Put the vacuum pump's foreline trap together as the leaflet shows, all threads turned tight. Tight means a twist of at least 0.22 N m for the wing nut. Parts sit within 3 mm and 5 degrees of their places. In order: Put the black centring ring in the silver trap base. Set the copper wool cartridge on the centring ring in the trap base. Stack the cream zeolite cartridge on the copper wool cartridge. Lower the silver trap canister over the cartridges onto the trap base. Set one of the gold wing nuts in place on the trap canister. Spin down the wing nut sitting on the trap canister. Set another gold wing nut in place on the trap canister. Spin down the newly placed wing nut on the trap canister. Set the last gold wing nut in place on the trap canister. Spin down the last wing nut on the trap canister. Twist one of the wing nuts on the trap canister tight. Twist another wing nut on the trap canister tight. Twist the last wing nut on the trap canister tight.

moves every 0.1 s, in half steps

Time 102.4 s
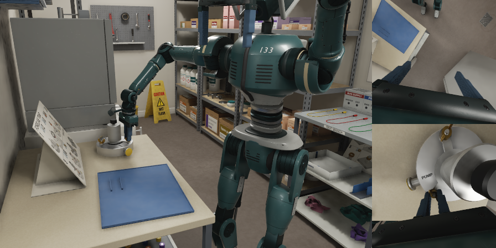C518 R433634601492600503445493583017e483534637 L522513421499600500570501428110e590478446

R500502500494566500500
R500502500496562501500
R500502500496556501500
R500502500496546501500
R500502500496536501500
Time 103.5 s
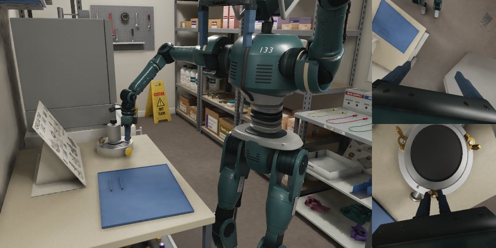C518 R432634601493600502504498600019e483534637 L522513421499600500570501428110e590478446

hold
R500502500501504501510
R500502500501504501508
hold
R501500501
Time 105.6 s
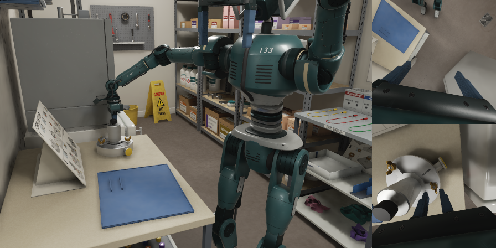C518 R413627624502600492463508593027e478536633 L522513421499600500570501428110e590479446

R483508503
R494508503
hold
hold
hold
hold
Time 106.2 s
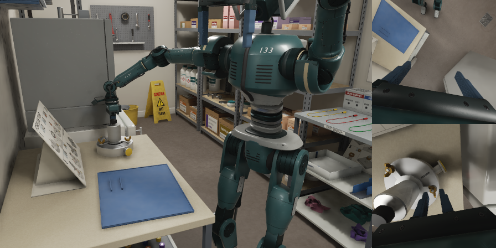C518 R411628625502600492462508592027e475537630 L522513421499600500570501428110e590478446

R500506497500504500500
R501514496500510500500
R503522494501518499500
R503524494500522497500
R501522496500520497500
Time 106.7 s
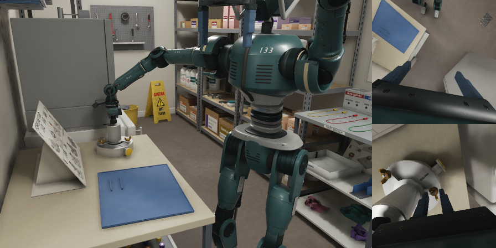C518 R412632623503600492475509596027e474538628 L522513421499600500570501428110e590479446

R500516497500516500485
R501510499
hold
hold
R501502499500502497500
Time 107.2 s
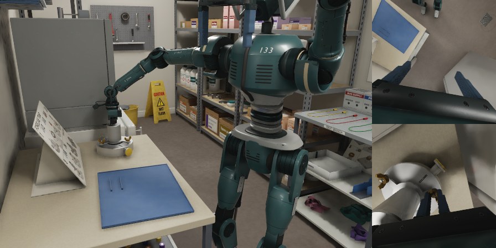C518 R412634623502600492480508598017e474538627 L522513421499600500570501428110e590478446

R501502499500508497494
R501502499500516497500
R501502499500532497500
R501502499499546496500
R501502499500558494500
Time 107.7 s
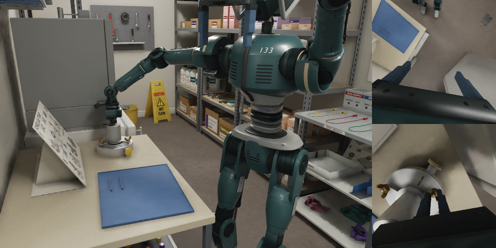C518 R412634623502600492505508600017e474539627 L522513421499600500570501428110e590478446

R501502499500566494500
R501502499500564494500
R501502499499558493500
R500502500499548496500
R500502500499540496500
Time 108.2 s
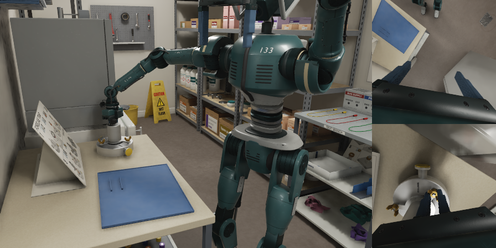C518 R412634623502600493550506586017e474539627 L522513421499600500570501428110e590479446

R500502500499530496504
R500502500497520497500
R499502499499512499500
hold
hold
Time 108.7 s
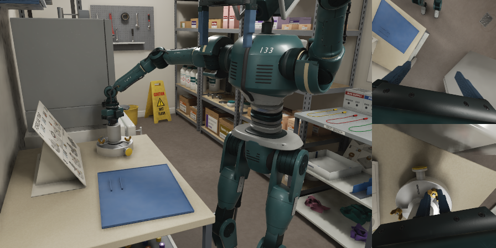C518 R412634623502600493559504580018e473539627 L522513421499600500570501428110e590479446

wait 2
R500502500497504500510
R500500500497504500509
R500500500
hold
R500500500500500500500
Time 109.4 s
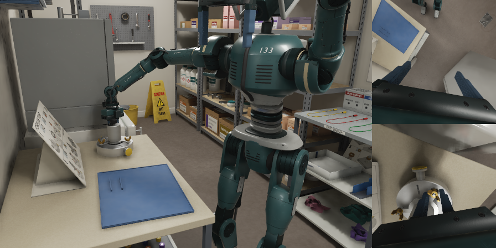C518 R412634623502600492560505579027e474539627 L522513421499600500570501428110e590479446

hold
hold
R500494500
R499486499
R493476496
R483472491503500500500
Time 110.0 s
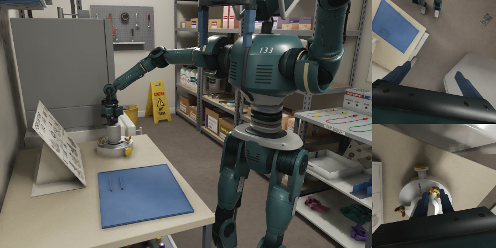C518 R411631623502600492560505580027e474538628 L522513421499600500570501428110e590478446

R466472477504500499500
R452476460507500499500
R448484439509500497500
R454490422511498497500
R476494409511498497500
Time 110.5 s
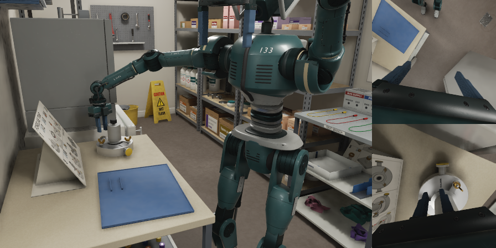C518 R400626609505600499560498580027e467541616 L522513421499600500570501428110e590478446

R497496408511500497500
R514500425510500499500
R519504445507500499500
R516508468
R509510483
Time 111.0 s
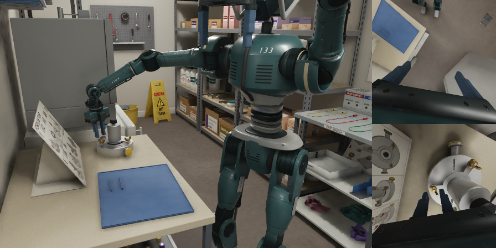C518 R403627593506600506560491580027e464540611 L522513421499600500570501428110e590478446

R503508497
R500506500
hold
hold
hold
R500506500
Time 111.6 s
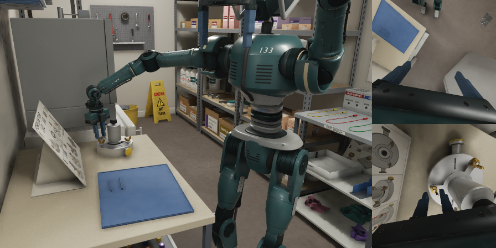C518 R403628593506600506560492580027e464540610 L522513421499600500570501428110e590479446

R501514501
R501524501500502500500
R503528503
R501524501500502500500
R501518501500502500485
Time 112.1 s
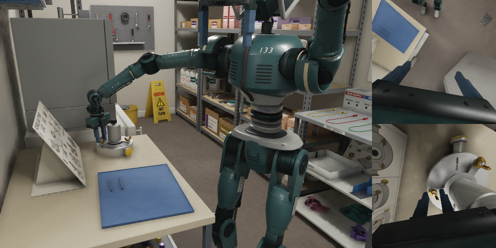C518 R403634594507600506561491579027e463543609 L522513421499600500570501428110e590479446

R503510500500502500500
hold
R500500500
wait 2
R500500503500502500494
R500500503501508501500
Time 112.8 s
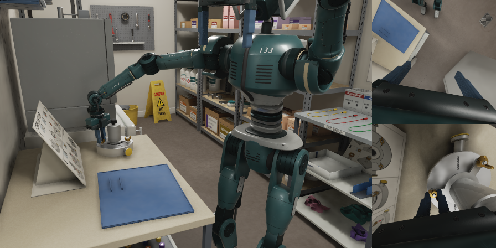C518 R403634594506600505562492578017e463544608 L522513421499600500570501428110e590479446

R500500503503516500500
R500500503503528500500
R501500501504540501500
R500500503503552503500e497494497
R500500503504560504500
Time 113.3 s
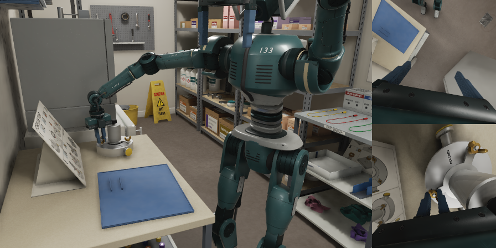C518 R403634594506600505584492554017e463543608 L522513421499600500570501428110e590479446

R501500501506562503500
R501500501504560501500
R501500501504554501500
R501500501504548501500
R501500501503538500500
